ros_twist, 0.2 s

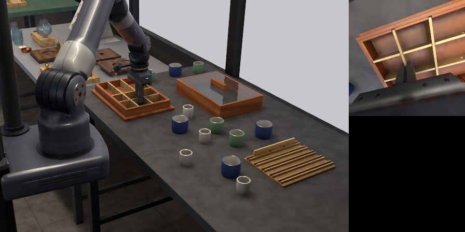R 429 355 37, 0 1 -100, -11 99 1, 4. Base. Camera -187 -1210 790, 40 81 -44, 90 -43 3

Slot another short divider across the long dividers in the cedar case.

twist: {linear: {x: 0.000, y: 0.000, z: 0.000}, angular: {x: 0.00, y: 0.00, z: 0.00}}
gripper: {position: 0.000}
cmd_vel: {linear: {x: 0.000, y: 0.000}, angular: {z: 0.00}}
